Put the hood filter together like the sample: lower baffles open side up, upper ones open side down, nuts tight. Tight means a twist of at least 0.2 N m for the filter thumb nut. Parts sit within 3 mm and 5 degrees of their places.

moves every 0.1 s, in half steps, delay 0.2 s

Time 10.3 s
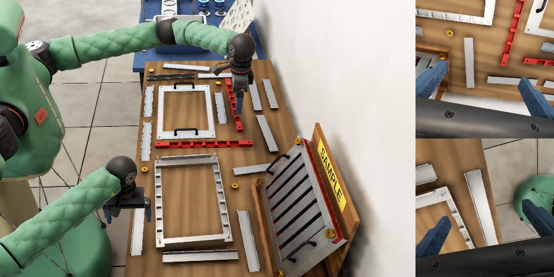C541 R444766451500600500400500493110e354720363 L529721546500600500499500600110e460702646

hold
hold
R498512502500500500460 L476496506500488500460e497490504
R498530502500498500460 L453496509500476500460e489470522
R498548502500498500460 L425494516498462500460e479448545
R498558502500500500460 L405496518500448500500e475458554
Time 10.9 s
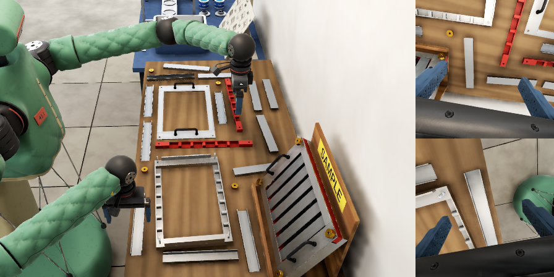C541 R444767451500600500400500493109e354720363 L527721547500600500495500600110e459701648

R497552504500500498460 L394496522500442500460e480480551
R498536502500500498464 L390498519500440502460e483494546
R500518502 L390498519498438502464e481492545
L386498520498436502500
R498496502500500500500 L390500521500440502500
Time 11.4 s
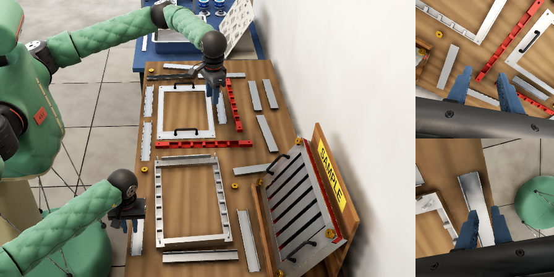C541 R444780451500600500400500492017e353722363 L504721551501600501452500588030e452691663

L388504521500440502500
L390516519500440502500
L394528520500442502500e481494533
L403546517500446502500
L409562517500450502500
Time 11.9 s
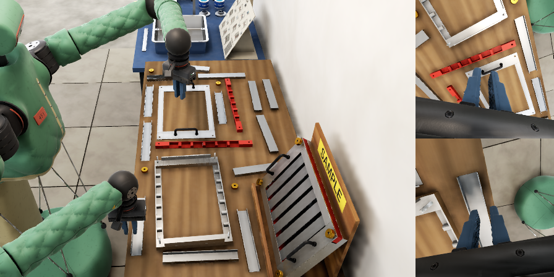C541 R444781451500600500400500492017e353722363 L473723556500600500410500544013e444687679

L422578513500458500500
L436584512500466500500
L449594510500472502500e510560510
L457600510500478502500
L468606508500484500500
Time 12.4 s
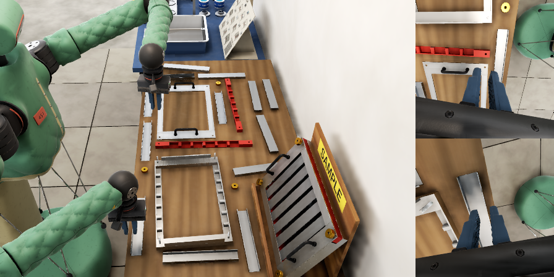C541 R444781451500600500400500492017e353722363 L454740559501600500400501509013e442691684

L476602506500488500500
L483602503500492500500
L489594504498496500500e509556498
L493578503498498500500
L495550503
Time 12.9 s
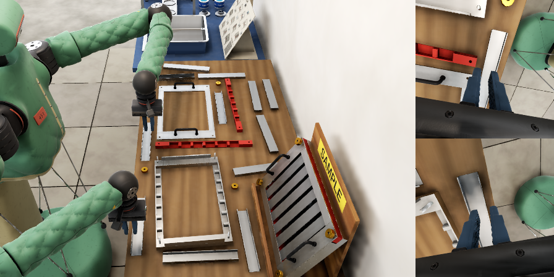C541 R444781451500600500400500492017e353722363 L446771560500600501400500494013e445709686

L496524501
L498506502
hold
hold
hold
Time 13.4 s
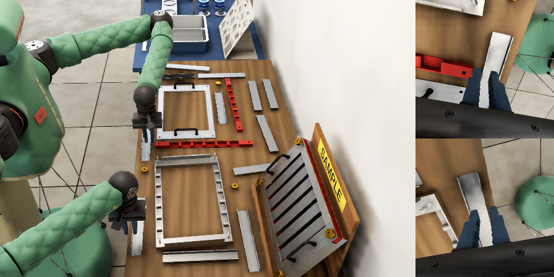C541 R444781451500600500400500492017e353722363 L445780561500600500400500493013e445714686

hold
L497494504
hold
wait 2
L496508507500498500500
L496522511
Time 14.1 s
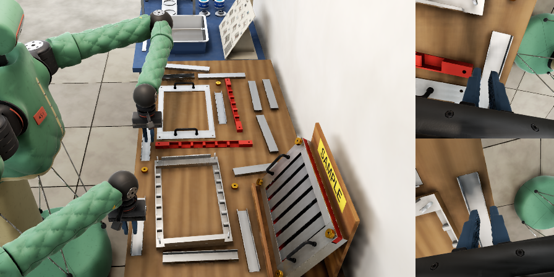C541 R444781451500600500400500492017e353722363 L445780561500600500400500493013e445713686

L496538511
L497546505
L498542502
L498530502500500500487e504516493
Re510500502 L498514502
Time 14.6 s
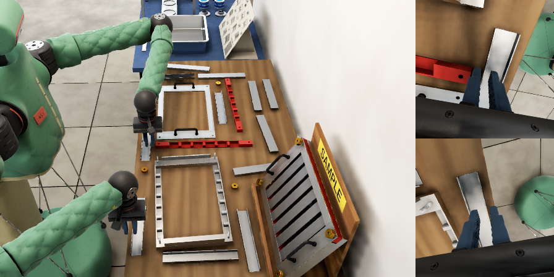C541 R444781451500600500400500492017e353722363 L445789562500600500400500492013e445718688

L498502502e503504496
L498494502
L495500503
L500478502
L500456500500502500500
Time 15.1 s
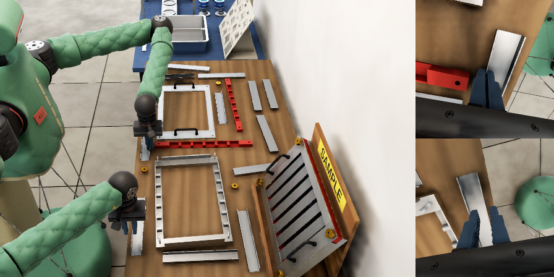C541 R444781451500600500400500492017e353722363 L445792562500600500400500492001e445720687

L501428496500506500500
L506408489500514500500
L514402478500528500500
L523408468500542500500e515454464
L529426459500554500500e521466457
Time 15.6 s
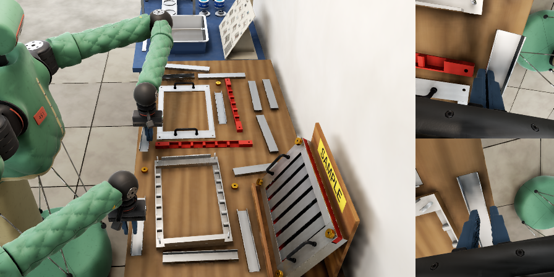C541 R444780451500600500400500492017e353722363 L447773560500600500400500504001e445710685

L532448453500560500500e525480448
L534466452500564500500
L534478452500564500500
L534488452500564500500
L534496452500564498500
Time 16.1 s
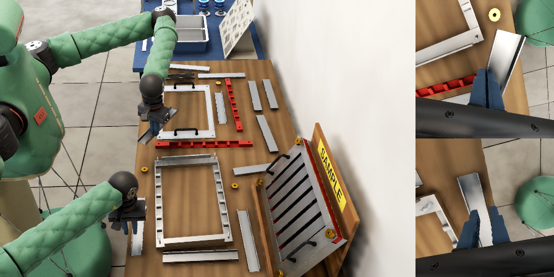C541 R444781451500600500400500492017e353722363 L455761549499600500413499550001e450704676

L534498452498564498500
L532498453498562500500e521510445
L532498453500562502500
L532504453500562502500
L526536462498550502500
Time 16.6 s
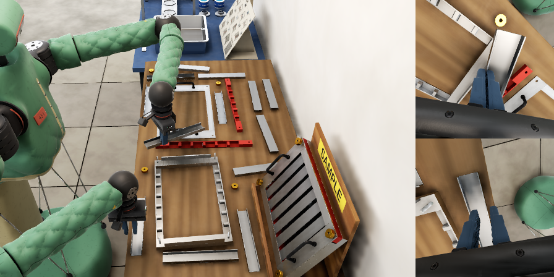C541 R444781451500600500400500492017e353722363 L464761535499600500456500590001e456707663

L517568475498536502500
L506584489500518502500
L500582498500506502500
L498564502
L496542501
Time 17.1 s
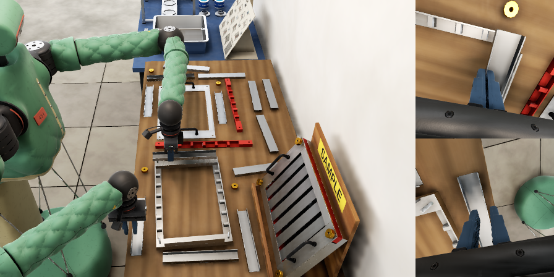C541 R444781451500600500400500492017e354722363 L470776528496600500488499599001e459716654

L498518502500500500500
hold
hold
hold
R498502508 L504504499498498500500
R498508512 L509512498
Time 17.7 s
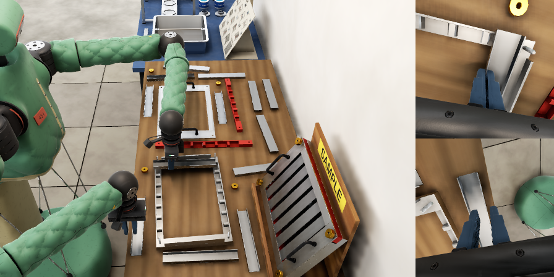C541 R444781451500600500400500492017e353722363 L469784528496600500488500599001e460722653

R497512514 L511512498
R496516511 L508506502500500500500
R496522507 L504504503500500498500
R497526504 L500504502
R498526502 L498508502501500496500
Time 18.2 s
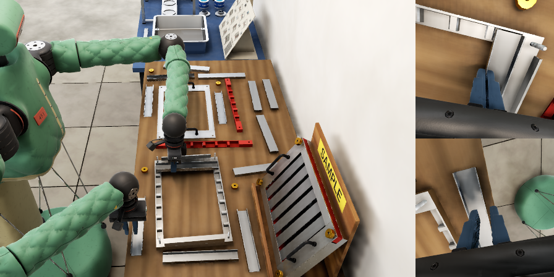C541 R443784453500600500400500492017e355722363 L472787527495600499487500599001e460724653

R498522502 L498510502501500496500
R498518502 L497512504501500494500
R498514502 L497512504
L498510502e504500493
Re510498502 Le504498493
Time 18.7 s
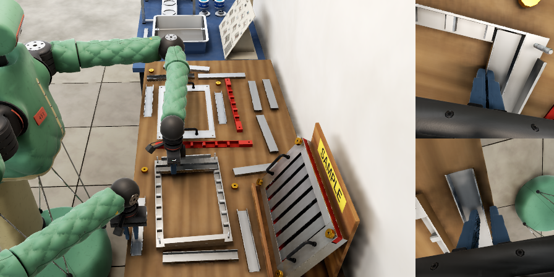C541 R443791453500600500400500492017e356724363 L472790527499600500488500599001e460725653

R498496502
R500494502500500500483
hold
hold
hold
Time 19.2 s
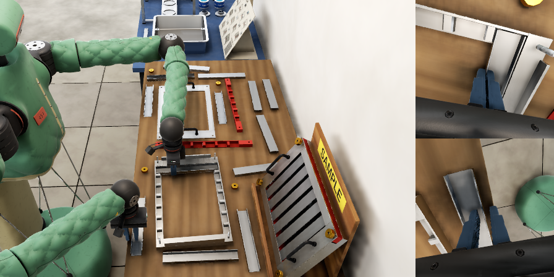C541 R443792453500600500400500492014e356723363 L472791527499600500487500599001e460724652

hold
hold
L497498504500500500514
L497498504500500500507
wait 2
R498486502 L498486502
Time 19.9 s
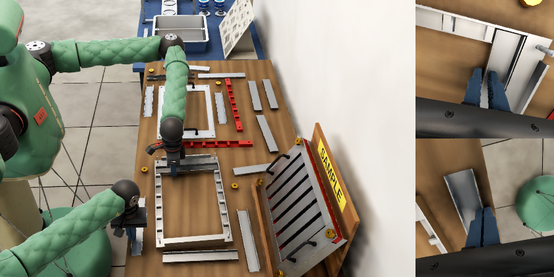C541 R443792453500600500400500492001e356723363 L472791527499600500487500599011e460724653

R500466502500502500500 L498466502
R509440506500514500500 L505448515498494498540
R521420508500530500500 L517438540500482498540
R536420511500546500500 L531448569500468500538
R546440513500558500500 L542470588500460500500
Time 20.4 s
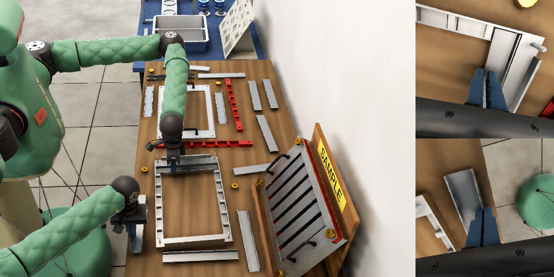C541 R444786453500600500400500496001e357723363 L472786528500600500486500599010e459721654

R550464514498564500500 L546490597500456500500
R550478514500566500500e558486518 L548496599500454500500
R551486512500568500500 L549498603500452500500
R551490512500568500500 L547498601500452500500
R549496512500566500500 L546498599500454500500e468500561
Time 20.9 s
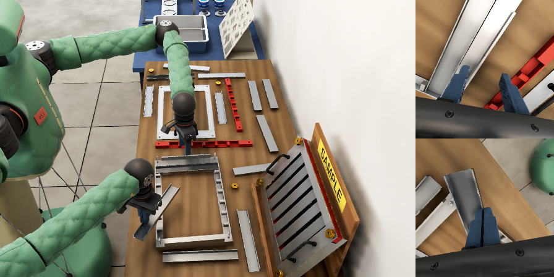C541 R456773456500600500412500547001e368719366 L483779550500600500452500588048e452718673

R551496512500568500500 L547496601500454500500
R550496514498568502500e559494522 L546496599500454500500
R550496514498568502500e558488524 L547496601500454500500
R542514512500558502500 L547498601502454500500
R531544508500542502500 L547498601502454500500
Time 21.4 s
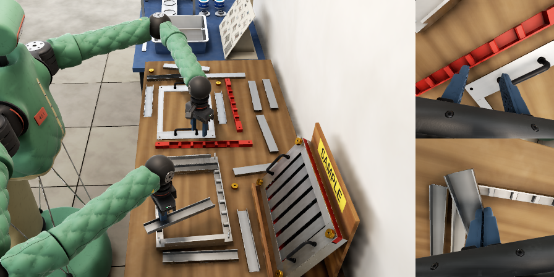C541 R470772459499600500456500590001e381718370 L496779577500600499420500559048e442718691

R516556503500524502500 L548496599500454498500
R504550503500510502500 L548496599500454498500
R498530502 L546498599500454500500
L544500596500456500500e479502524
R498498502e513500507 L535504580500464498500
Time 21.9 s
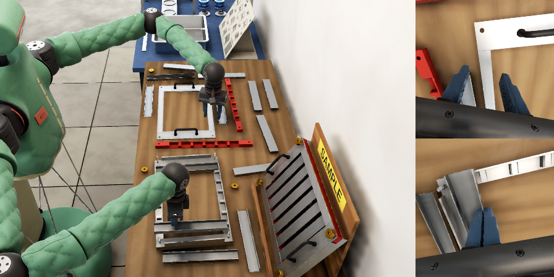C541 R478783461495600500488500599001e388720374 L511779605500600500401500517048e431719706

Re513498507 L527508560500472498500
L514510531500484500500
L506508513
hold
L498496502
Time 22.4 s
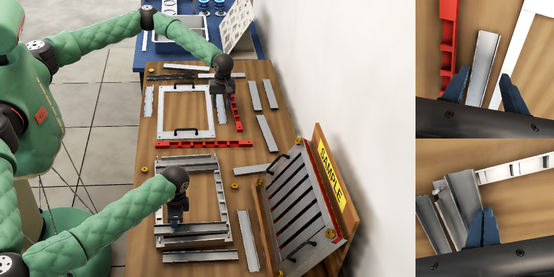C541 R477784461496600500488500599001e388720374 L518781621500600499400500491048e428719710

hold
hold
R503502505498500500500 L499504506
R509510506 L498510508
R511510506 L498516510
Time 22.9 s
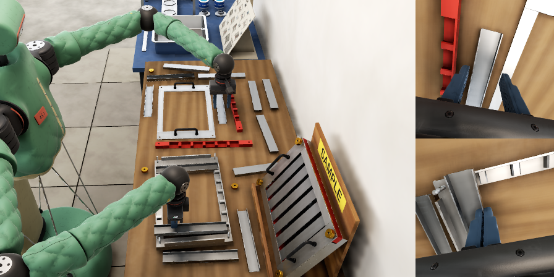C541 R478784461496600500488500599001e389720374 L518781621500600500400500491048e427719710

R509506504 L498518508
R504504503 L497524505
R500506502500500498500 L497526504
R498508502501500496500 L498526502
R498510502501500494500 L498522500
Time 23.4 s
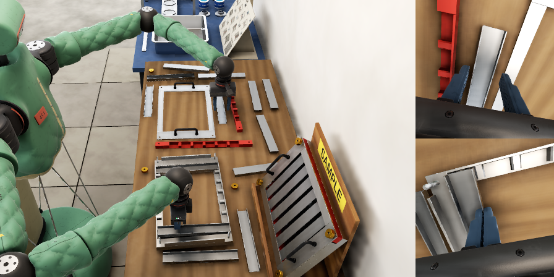C541 R480787462496600499488500599001e390721375 L518787623500600500400500491048e427722711

R496512501 L498518502
R496512499501500496500 L498514502
hold
R498500502
hold
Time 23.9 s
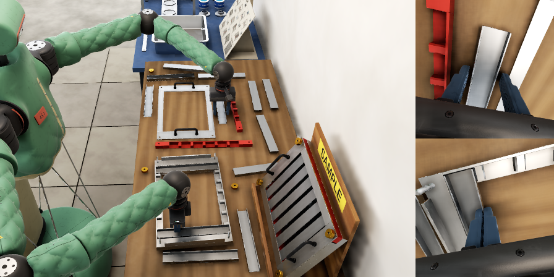C541 R480791461499600500488500599001e389722374 L518792623500600500400500491048e427724711

L498498502500500500479
hold
hold
hold
hold
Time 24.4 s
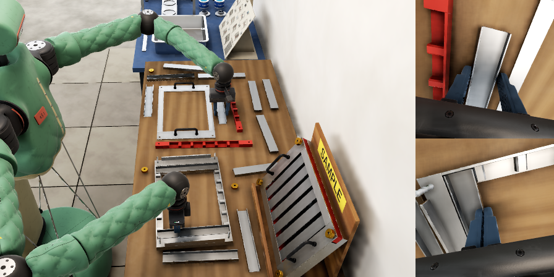C541 R480791461500600500488500599001e389722374 L518792623500600500400500491036e427724711

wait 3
R498498502500500500514
R498498502500500500507
hold
R498496502
hold
hold
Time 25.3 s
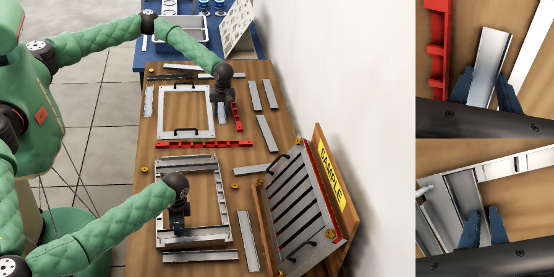C541 R480791461500600500488500599006e389722374 L518792622500600500400499491035e427724711

R498486502 L498488502
R498470502 L496470499500502498500
R511458504498510500540e522484511 L489450484500508498500e510496492
R535456509498530500540 L480438459500518500500
R556464513500546500536 L470442437500528500500
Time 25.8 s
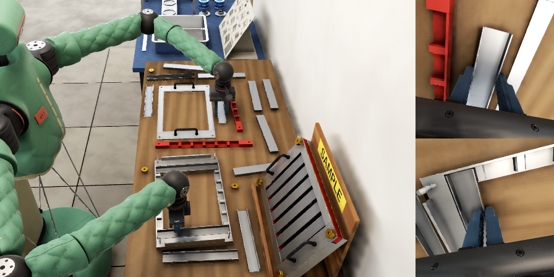C541 R480789461500600500488500599006e388722374 L518790622500600500400500492035e427723711

R571476514500556500500 L463452421500534500500e532472463
R573488512500558500500 L460464415500536502500
R573490514500560500500 L457472410500538502500
R572494516500560498500e567494544 L453480409500540500500
R574494519498560498500 L453484407500542500500
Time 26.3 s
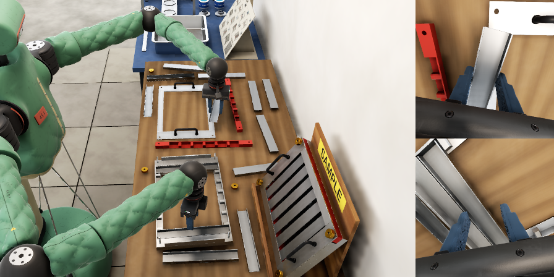C541 R495782464499600500529500596048e400719380 L511777605500600500401500517035e432717705

R572494516498560498500 L455488409500540500500
R573496514500562500500 L454492405500540500500
R573498514500560500500 L454494405500540500500e541498439
R573496514500560498500e563500553 L453496407500540500500
R572496516498560498500e560496555 L453494407498540500500
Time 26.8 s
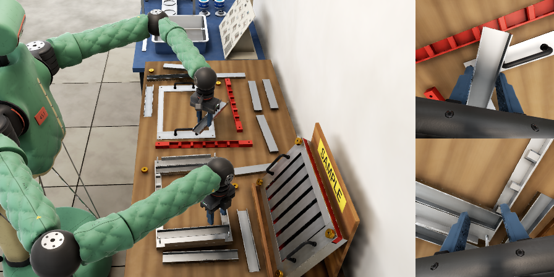C541 R515781468499600500575501566048e414717390 L499774580500600500415500552035e441716693

R568494516498556498500 L454496405498542500500
R555496513498546498500 L455498409500540500500
R541496508500534498500 L453496407500540500500
R524496505500520498500 L453496407500540500500
L453496407500540502500
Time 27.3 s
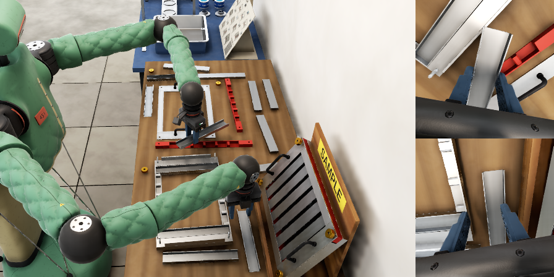C541 R533781471499600500598501520048e427717401 L487774555500600500440500580035e451715676

L453498407498540502500
L455500409498540502500
L457512418497536504500
L467534432499528504500
L480544459500518502500e512530451
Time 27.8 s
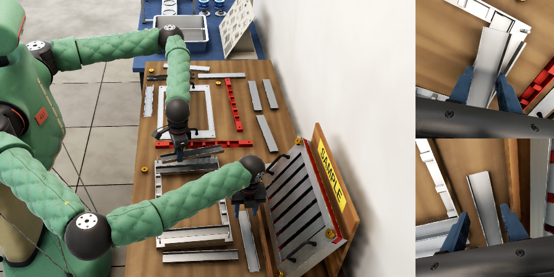C541 R536781472500600500599500511048e429717403 L475774530499600500473500596035e459716655

Re512504513 L487542481498510502500
L495526497
hold
hold
hold
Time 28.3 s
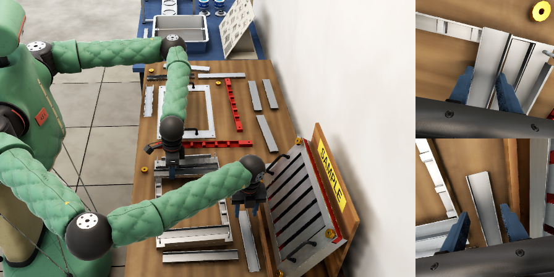C541 R537781472500600500599500511048e429716403 L471784519496600499488500599035e462722645

hold
R498502498 L502504500
R499508494 L508510500500498500500
R500514492 L510510500
R499516494 L508506502
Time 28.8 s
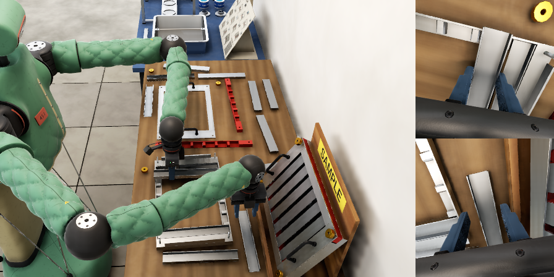C541 R536782471500600500599500511048e429716403 L471785519496600499488500599035e462722645

R498522498 L502506502
R498524502 L500506502500500498500
R498524502 L498508502501500496500
R498520502 L498510502501500494500
R498516502 L496514501
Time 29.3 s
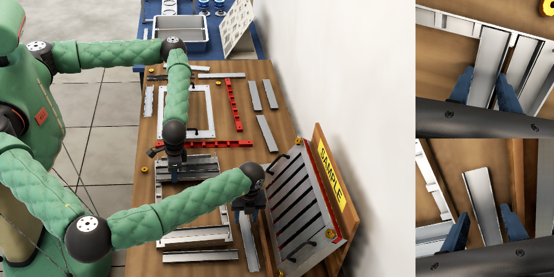C541 R537788470500600500599500511048e429719403 L473788519496600500487500599035e462723645

R498512502 L496512501499500496500
R498506502 L498506502
hold
hold
R498496502500500500479
